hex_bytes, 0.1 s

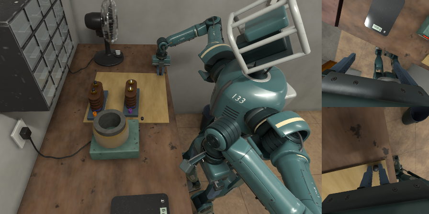R 48 824 1091, 0 100 -1, 100 0 3, 18. L 158 569 274, 0 100 1, -30 -1 95, 110. Base. Camera 1747, 5 72 69, 100 -6 0

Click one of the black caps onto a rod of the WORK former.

800800800800800800FFF800800800800800800000800800800
